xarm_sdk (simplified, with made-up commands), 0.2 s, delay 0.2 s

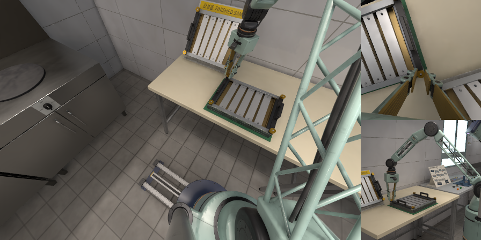R 811 204 78, 0 0 -100, 59 81 0, 25. Base. Camera 42 236 634, 47 20 -86, 39 -92 0
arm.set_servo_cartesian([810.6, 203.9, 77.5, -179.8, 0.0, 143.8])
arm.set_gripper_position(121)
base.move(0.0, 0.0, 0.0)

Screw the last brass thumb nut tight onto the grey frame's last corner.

arm.set_servo_cartesian([810.7, 202.9, 77.5, -179.8, 0.0, 106.4])
arm.set_gripper_position(79)
